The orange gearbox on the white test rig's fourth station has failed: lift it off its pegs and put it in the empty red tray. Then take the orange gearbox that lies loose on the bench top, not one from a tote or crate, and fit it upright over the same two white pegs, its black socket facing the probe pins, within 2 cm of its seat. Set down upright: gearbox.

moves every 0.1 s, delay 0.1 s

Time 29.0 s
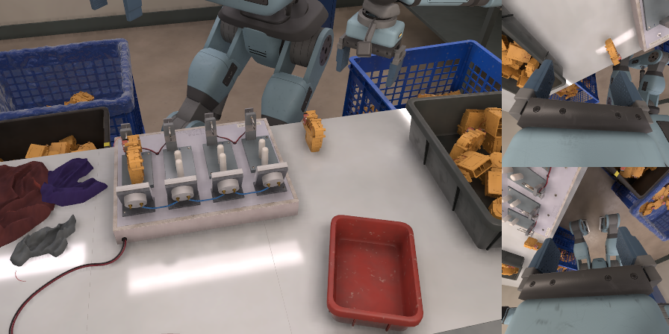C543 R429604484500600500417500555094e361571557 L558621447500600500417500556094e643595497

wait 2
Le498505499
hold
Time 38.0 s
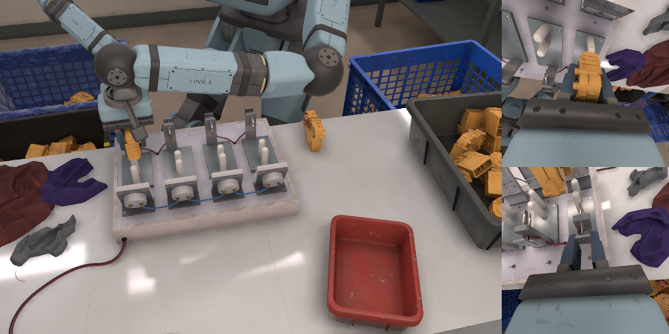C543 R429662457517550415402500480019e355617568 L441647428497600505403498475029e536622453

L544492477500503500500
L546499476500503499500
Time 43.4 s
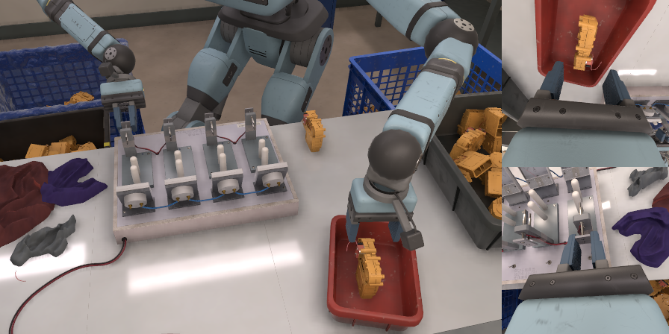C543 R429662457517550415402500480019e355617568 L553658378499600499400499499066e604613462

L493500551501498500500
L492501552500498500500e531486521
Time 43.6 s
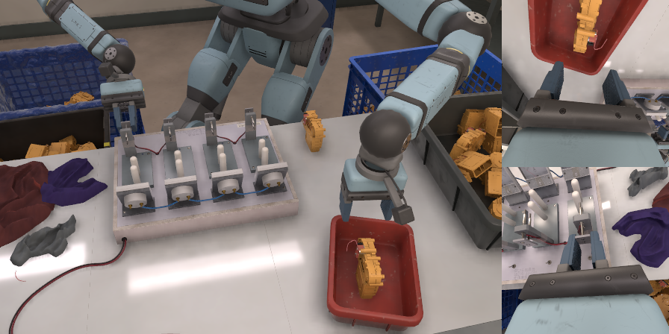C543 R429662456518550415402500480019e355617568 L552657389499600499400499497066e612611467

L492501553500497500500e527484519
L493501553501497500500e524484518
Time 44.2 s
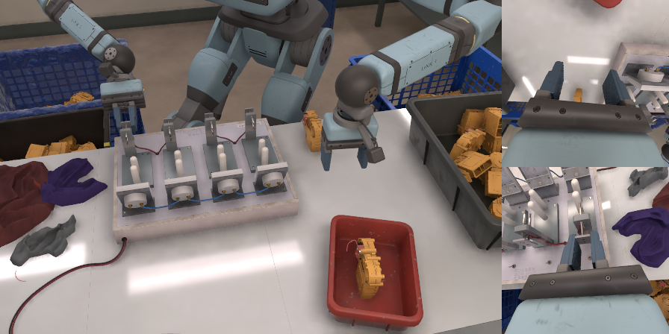C543 R429662456518550415402500480019e355617568 L547657423500600499400500491066e629601479

L493502552501498501500
L493501552501498500500
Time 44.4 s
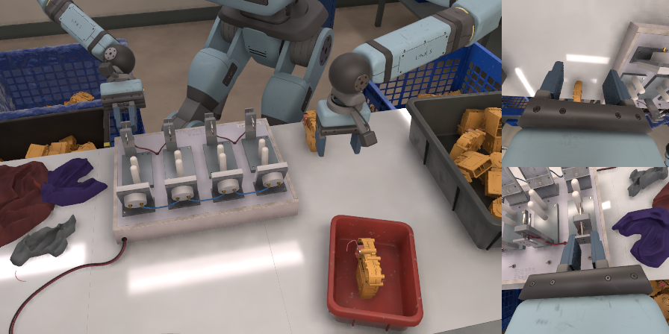C543 R429662457518550415402500480019e355617568 L546658434500600499401500489066e632598482

L492501552501497500500
L492502553501497500500
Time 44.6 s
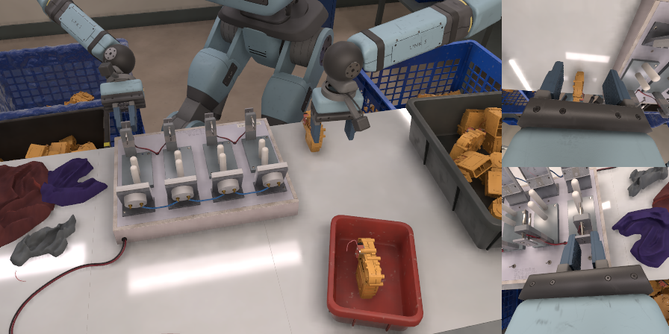C543 R429662457518550415402500480019e355617568 L545657446500600499401500488066e635595484

L492502552501498500500
L493504550501498500500
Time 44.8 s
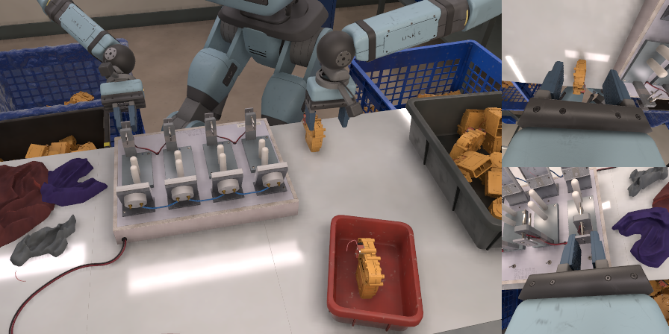C543 R429662457518550415402500480019e355617568 L543658457500600500401500485066e636592486

L493506547500498500500
L495509536500498500500
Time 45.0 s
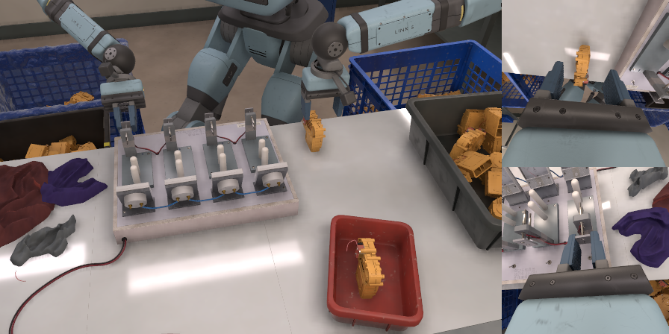C543 R429662457518550415402500480019e355617568 L542659468500600500401500484066e637591488

L497512523501498500500
L498511511
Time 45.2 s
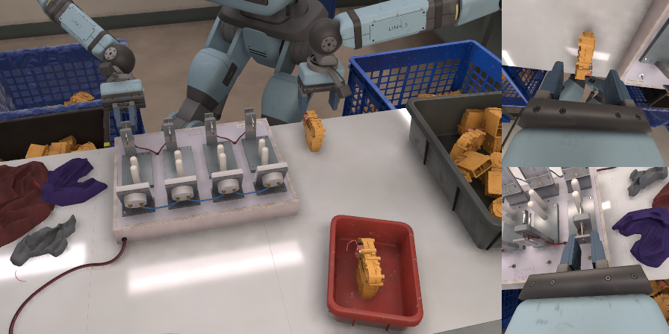C543 R429662457518550415402500480019e355618568 L541661475500600499402500482066e637591488

L499508505
L499505502
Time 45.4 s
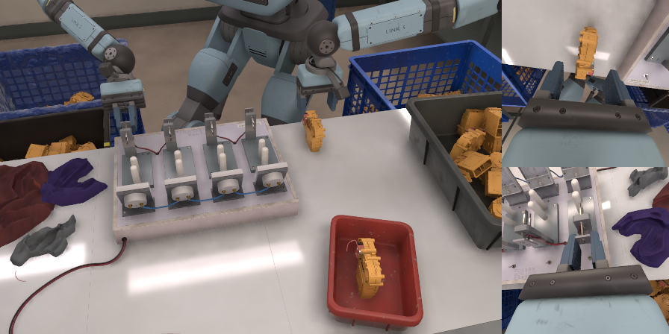C543 R429662456518550415402500480019e355617568 L541663477500600500402500482066e637592487

L499503500
hold
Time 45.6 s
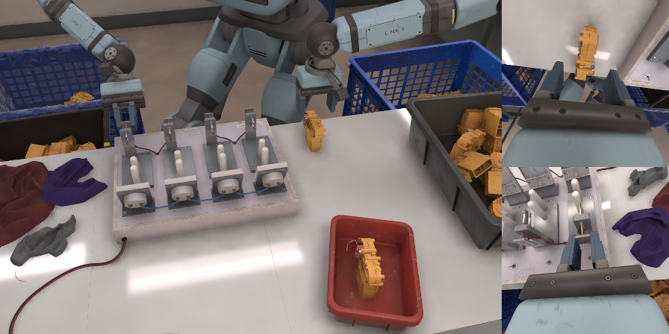C543 R429662457518550415402500480019e355618568 L540664477500600500402500482066e637593487

hold
hold
L501504497500499500500
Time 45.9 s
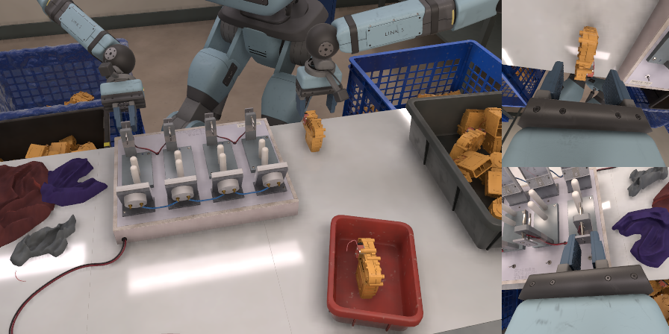C543 R429662457517550415402500480019e355617568 L540664477500600500402500482066e637593487

L502510494
L502518492500499501500
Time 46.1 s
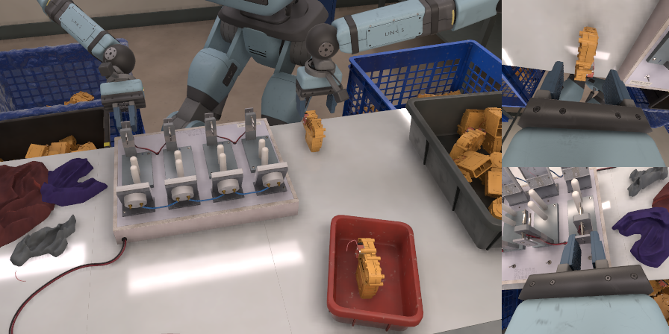C543 R429662457517550415402500480019e355617568 L541665476500600500402500481066e637593487

L501525492
L501529495
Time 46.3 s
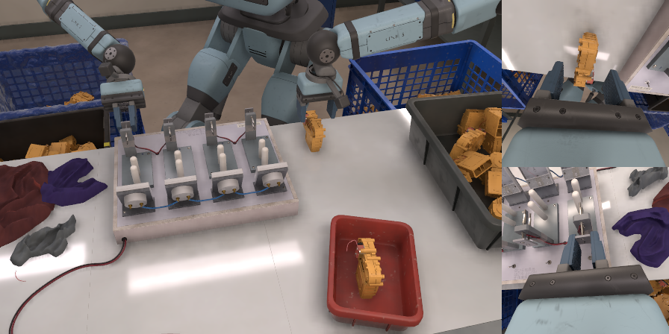C543 R429662457517550415402500480019e355617568 L541669475500600500402500481066e636594487

L500529498
L500524500
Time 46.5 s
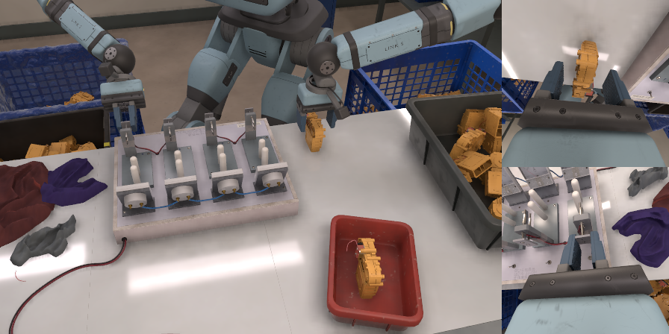C543 R429662457517550415402500480019e355617568 L541675473499600500402500480066e635597486

L500518501
L499511500
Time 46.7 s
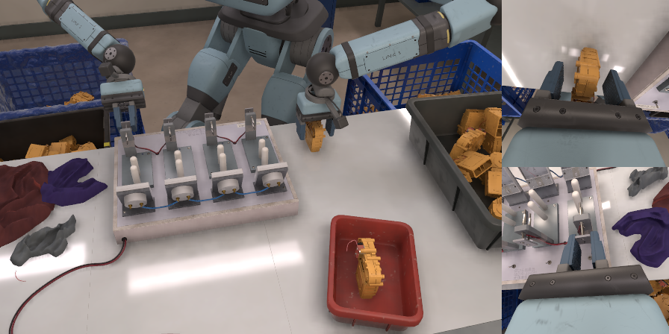C543 R429662457517550415402500480019e355617568 L541681473499600500402500480066e635600485

L500505500
L500501500
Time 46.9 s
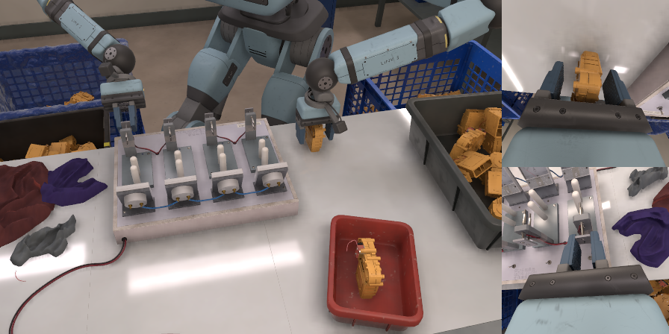C543 R429662457517550415402500480019e355617568 L541684473499600500402499480066e634601485

hold
L500500500500500500460
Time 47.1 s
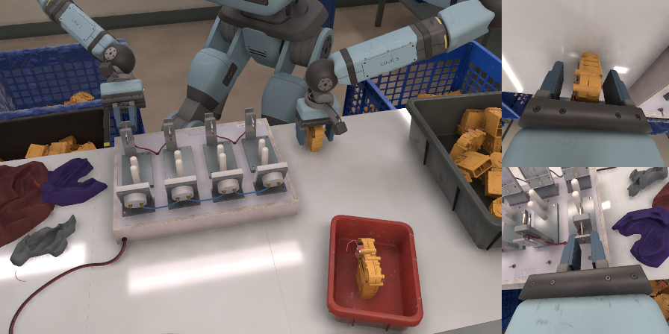C543 R429662457517550415402500480019e355617568 L541684473499600500402499480066e634601485

L500500500500500500460
L500500500500500500460
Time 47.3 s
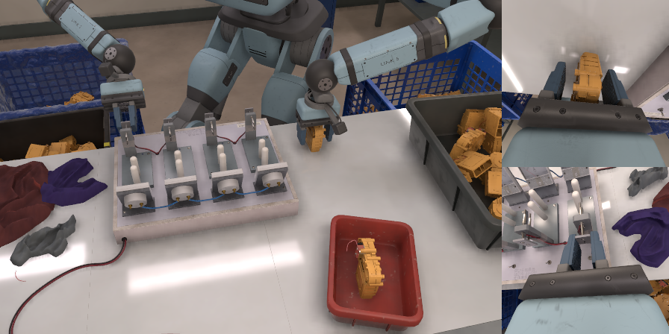C543 R429662457517550415402500480019e355617568 L541684473499600500402499480049e634601485

L500500500500500500462
hold
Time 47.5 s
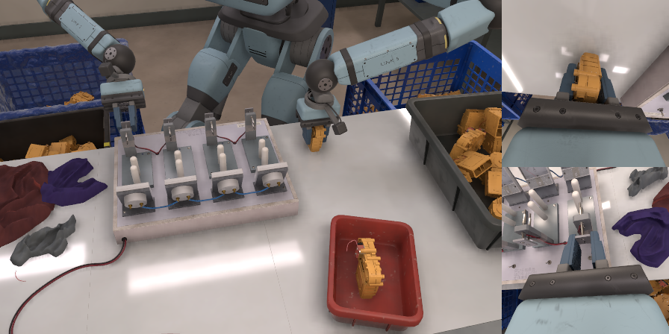C543 R429662457517550415402500480019e355617568 L541684473499600500402499480031e634601485

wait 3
L500492500
L500483500
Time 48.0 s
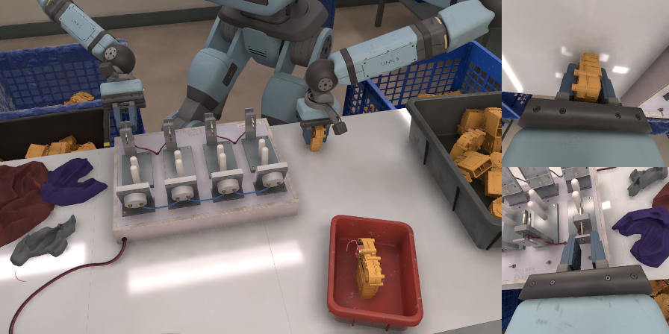C543 R429662457517550415402500480019e355617568 L541684473499600500402499480031e634601485

L500470500
L499458500
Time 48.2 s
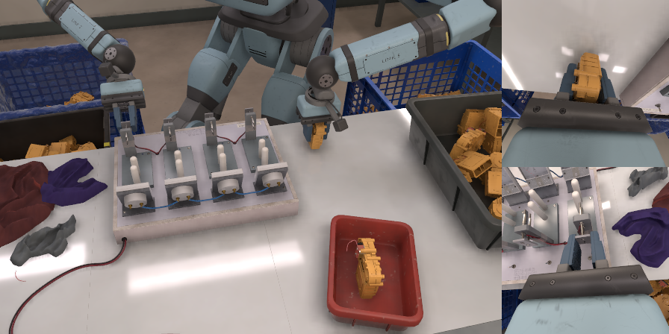C543 R429662456517550415402500480019e355617568 L541680473499600500402499480031e635599485

L497450500500500499500
L494449498
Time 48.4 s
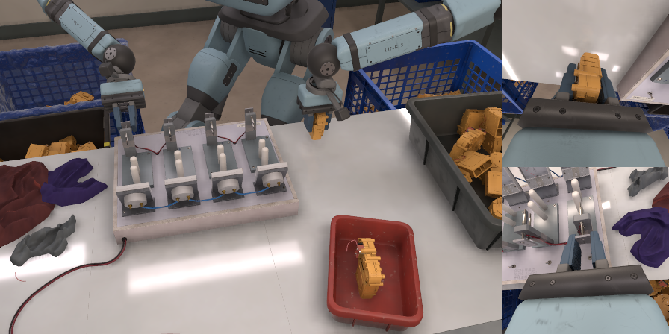C543 R429662456517550415402500480019e355617568 L541671473499600500402499480031e636595486

L487452494
L477456490
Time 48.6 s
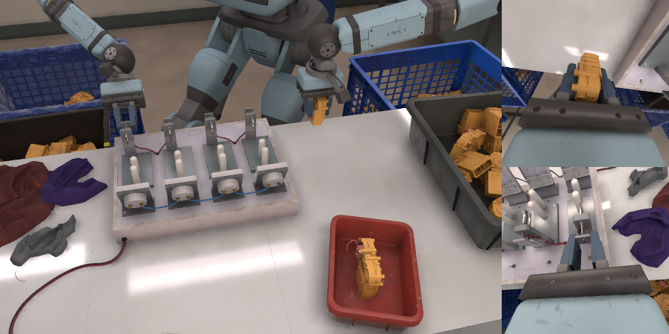C543 R429662457517550415402500480019e355617568 L540660473500600500402500480031e637592487

L466466484e473528471
L458478481e461535463
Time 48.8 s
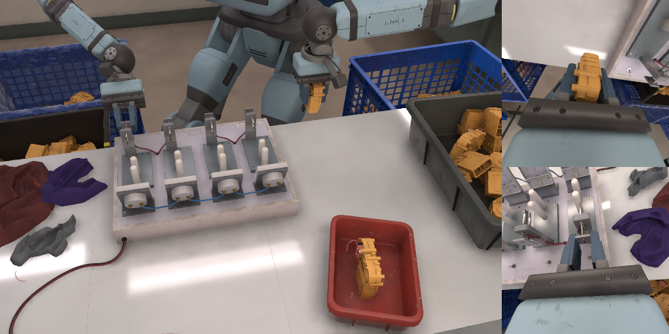C543 R429662457517550415402500480019e355618568 L535650471500600500402500480031e634595484

L453489479e451537461
L451496479
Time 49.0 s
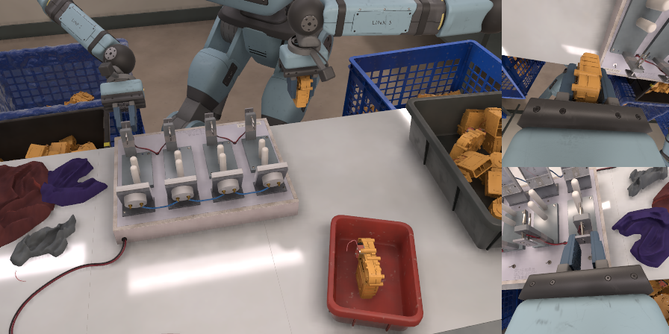C543 R429662457517550415402500480019e355618568 L527645467500600500402500480031e626603476

L451499479500499500500
L451500479
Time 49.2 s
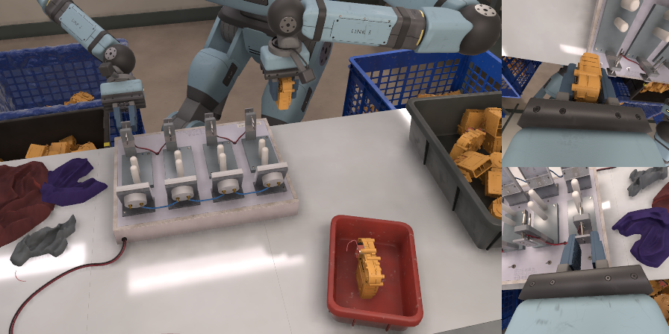C543 R429662456517550415402500480019e355617568 L516644462500600500402500480031e615611469

L451500478
L451500478
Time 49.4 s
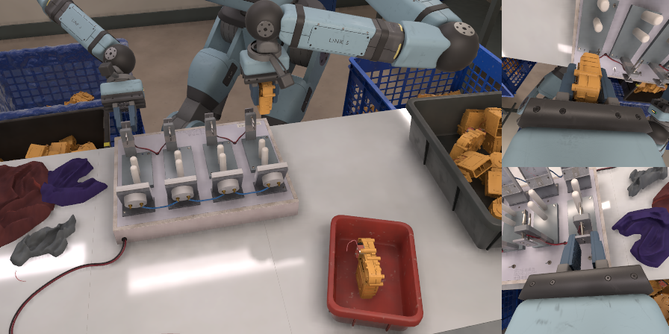C543 R429662457517550415402500480019e355617568 L505644458501600501402501479031e603616463

L451501479e451504481
L451501479e452492481
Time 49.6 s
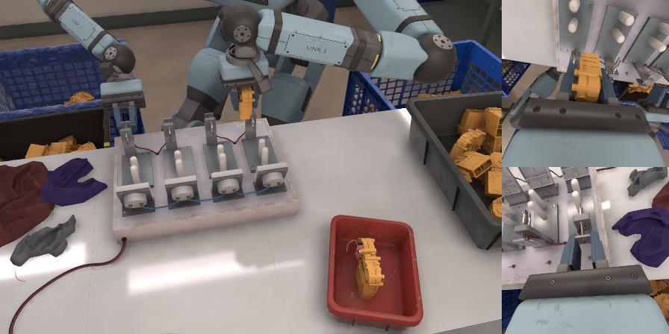C543 R429662457517550415402500480019e355617568 L494644453501600501402501479031e591620458

L451500478499500500500
L452500478
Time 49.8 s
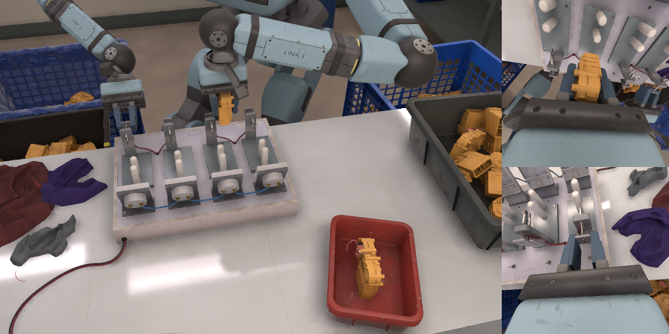C543 R429662457517550415402500480019e355617568 L483644449501600501402501479031e581619454

L452501479
L452501479
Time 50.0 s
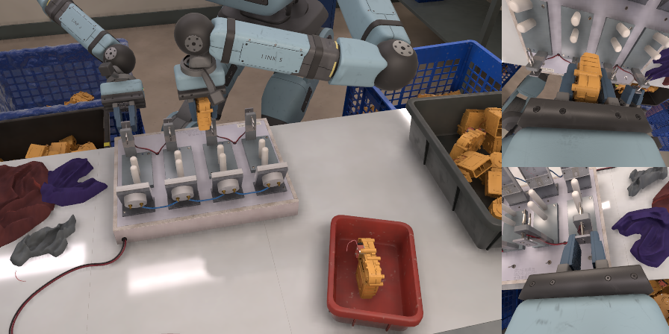C543 R429662457517550415402500480019e355617568 L473644444501600501402501480031e569619452

L451500478
L452502478500500500500
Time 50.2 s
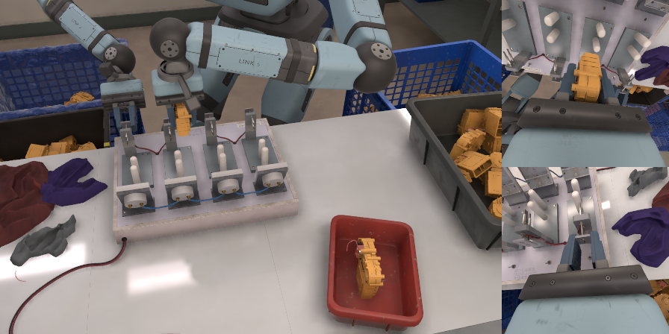C543 R429662457517550415402500480019e355617568 L462644440502600501402502480031e558619451

L454507479e452493500
L458514481
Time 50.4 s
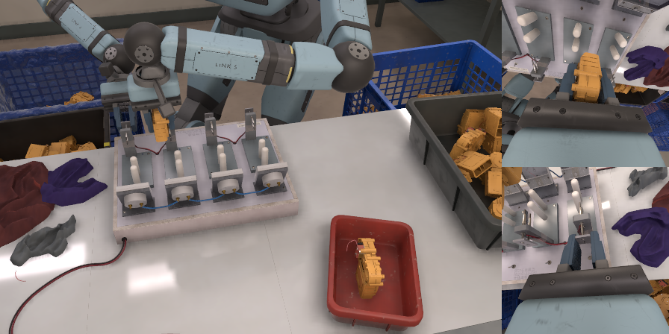C543 R429662457517550415402500480019e355617568 L451644435502600501402502479031e547618450

L472520486
L486523492
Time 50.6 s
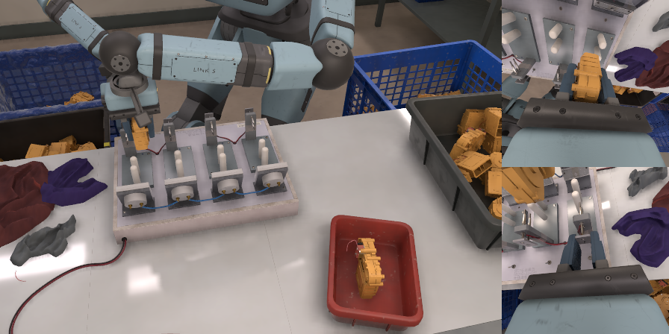C543 R429662457517550415402500480019e355617568 L442647431502600501402502480031e537617451

L495519496
L499512499
